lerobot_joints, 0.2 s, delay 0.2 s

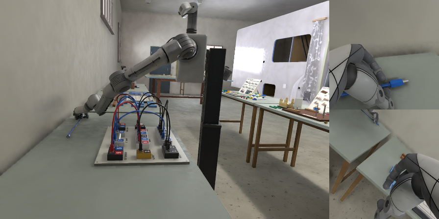R joints -57 36 76 108 -73 97 115, 65 -591 303, 0 0 -100, 91 42 0, 12, tips 16 31 122, 18 71 124, 7 47 80, -11 43 71. L joints 56 21 -91 53 3 -22 143, 792 8 3, 20 -58 -79, -95 -32 0, 7, tips 17 -34 121, 18 -68 122, 7 -47 79, -11 -43 71. Torso joints 861. Base. Camera 26 1437 400, 11 -97 -20, -99 -13 5
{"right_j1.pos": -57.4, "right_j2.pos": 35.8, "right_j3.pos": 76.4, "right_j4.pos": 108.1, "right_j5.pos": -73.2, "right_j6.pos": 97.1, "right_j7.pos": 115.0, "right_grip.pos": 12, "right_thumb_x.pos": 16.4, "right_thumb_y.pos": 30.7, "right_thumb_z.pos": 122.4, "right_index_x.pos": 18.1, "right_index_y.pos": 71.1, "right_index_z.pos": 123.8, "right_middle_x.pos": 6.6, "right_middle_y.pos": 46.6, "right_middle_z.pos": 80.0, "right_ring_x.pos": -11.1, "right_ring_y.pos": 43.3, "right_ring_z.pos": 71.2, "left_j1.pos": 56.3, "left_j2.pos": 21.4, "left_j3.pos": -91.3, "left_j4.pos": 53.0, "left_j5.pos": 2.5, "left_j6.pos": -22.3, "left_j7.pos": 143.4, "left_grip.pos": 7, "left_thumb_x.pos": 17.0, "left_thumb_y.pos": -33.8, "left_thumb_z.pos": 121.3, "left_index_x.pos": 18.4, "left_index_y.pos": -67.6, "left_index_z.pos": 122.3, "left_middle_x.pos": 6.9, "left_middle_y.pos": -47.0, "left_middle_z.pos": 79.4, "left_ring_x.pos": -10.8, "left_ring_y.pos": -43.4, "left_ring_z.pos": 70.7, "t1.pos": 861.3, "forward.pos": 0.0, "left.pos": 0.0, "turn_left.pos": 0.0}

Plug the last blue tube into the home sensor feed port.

{"right_j1.pos": -57.3, "right_j2.pos": 35.9, "right_j3.pos": 76.4, "right_j4.pos": 108.1, "right_j5.pos": -73.2, "right_j6.pos": 97.1, "right_j7.pos": 115.1, "right_grip.pos": 11, "right_thumb_x.pos": 16.9, "right_thumb_y.pos": 30.1, "right_thumb_z.pos": 122.6, "right_index_x.pos": 17.8, "right_index_y.pos": 71.6, "right_index_z.pos": 123.3, "right_middle_x.pos": 6.5, "right_middle_y.pos": 46.7, "right_middle_z.pos": 80.2, "right_ring_x.pos": -11.1, "right_ring_y.pos": 43.1, "right_ring_z.pos": 70.4, "left_j1.pos": 56.0, "left_j2.pos": 21.1, "left_j3.pos": -91.1, "left_j4.pos": 52.3, "left_j5.pos": 2.2, "left_j6.pos": -22.1, "left_j7.pos": 143.4, "left_grip.pos": 0, "left_thumb_x.pos": 18.5, "left_thumb_y.pos": -51.5, "left_thumb_z.pos": 115.6, "left_index_x.pos": 21.7, "left_index_y.pos": -50.4, "left_index_z.pos": 115.3, "left_middle_x.pos": 6.9, "left_middle_y.pos": -46.9, "left_middle_z.pos": 76.0, "left_ring_x.pos": -10.8, "left_ring_y.pos": -43.9, "left_ring_z.pos": 67.1, "t1.pos": 861.0, "forward.pos": 0.0, "left.pos": -0.1, "turn_left.pos": 0.0}
